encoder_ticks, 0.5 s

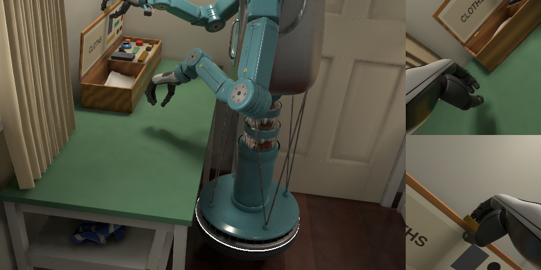R joints 44 17 -41 102 -20 -60 52, 654 -116 1010, 69 -1 -73, 73 -1 69, 24, tips 15 29 124, 21 70 125, 4 66 125. L joints 3 49 -39 135 -5 -67 57, 376 207 813, 17 -1 -99, -98 9 -17, 16, tips 15 -31 124, 21 -63 126, 4 -63 125. Torso joints 300. Base. Camera 94 1512 1493, 8 -85 -52, -99 -13 7
2550,2242,1583,3205,1816,1363,2637,24,15,29,124,21,70,125,4,66,125,2084,2608,1605,3588,1987,1289,2699,16,15,-31,124,21,-63,126,4,-63,125,300,0,0,2048

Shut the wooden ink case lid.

2487,2244,1577,3288,1747,1313,2650,5,17,41,121,21,61,123,4,60,124,2084,2608,1604,3589,1986,1289,2699,17,15,-31,124,21,-63,126,4,-63,125,300,0,0,2048
